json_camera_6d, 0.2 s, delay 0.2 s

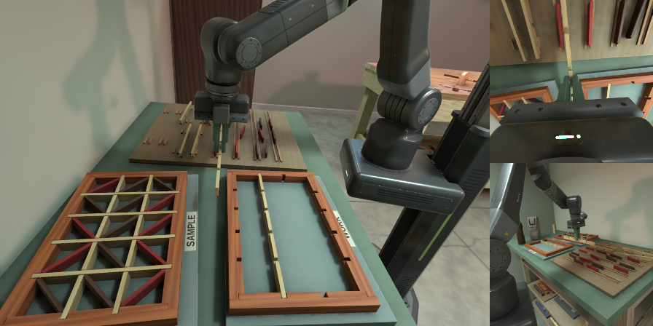R -57 -38 603, -9 83 54, 100 5 8, 5. Camera 368, 8 -84 -53
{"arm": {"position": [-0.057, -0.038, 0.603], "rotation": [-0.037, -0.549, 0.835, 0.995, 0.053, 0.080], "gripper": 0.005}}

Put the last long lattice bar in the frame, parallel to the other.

{"arm": {"position": [0.012, 0.006, 0.542], "rotation": [-0.052, -0.551, 0.833, 0.995, 0.042, 0.090], "gripper": 0.000}}
